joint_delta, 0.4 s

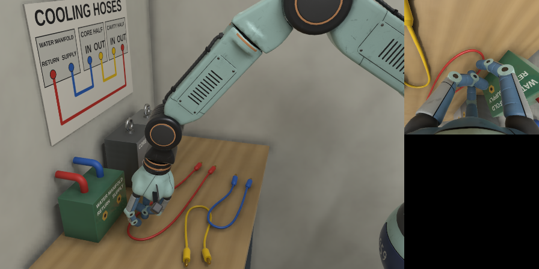R joints 2 43 89 -6 26 16, 603 -34 51, 24 -6 -97, 94 -21 25, 20, tips 0 24 115, 16 9 146, -10 6 145. Torso joints 280. Base. Camera 401 604 565, 10 -90 -41, -99 -11 0

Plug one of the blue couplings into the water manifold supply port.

R500500500500500500513t500500498i506503500m489507502
